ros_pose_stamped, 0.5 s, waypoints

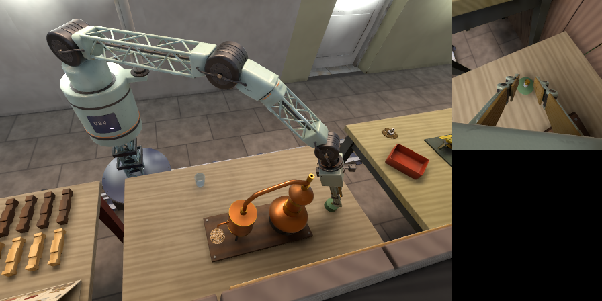R 718 1011 88, 27 39 -88, 83 -56 0, 44. Base. Camera 1067 343 1027, -60 19 -78, 24 97 5
pose: {position: {x: 0.7184, y: 1.0112, z: 0.0883}, orientation: {x: -0.857, y: -0.452, z: -0.218, w: 0.115}}
gripper: {position: 0.0440}
base: {forward: 0.0000, left: 0.0000, turn_left: 0.000}

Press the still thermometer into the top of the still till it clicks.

pose: {position: {x: 0.7181, y: 1.0109, z: 0.0843}, orientation: {x: -0.857, y: -0.451, z: -0.219, w: 0.116}}
gripper: {position: 0.0080}
base: {forward: 0.0000, left: 0.0001, turn_left: 0.000}
